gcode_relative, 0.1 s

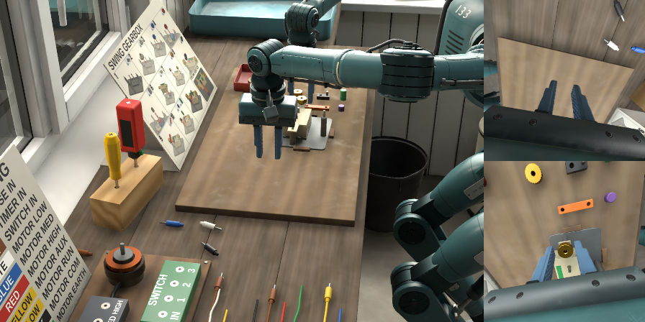R 468 -57 80, 0 0 -100, -100 -1 0, 35. L 493 304 142, -1 0 -100, 100 -1 -1, 27. Base. Camera 288 1635 973, 16 -83 -54, -98 -18 -2

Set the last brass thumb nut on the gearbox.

T1 G91 G1 X0.3 Y-1.8 Z8.1 A0.0 B0.0 C4.0 S35.4
